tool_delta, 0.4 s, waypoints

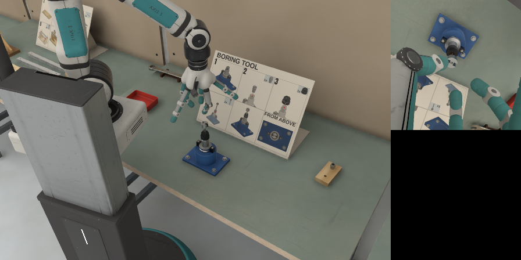R -22 768 1032, 0 100 0, -48 0 88, 41, tips 0 -29 146, 113 -37 129, 17 23 146, -17 23 147, -113 -37 129. Base. Camera 1864, -3 64 76, 100 5 0

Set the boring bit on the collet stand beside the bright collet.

R500500530500500500501t500500500i500500500m500500500r500500500l500500500 B500500500
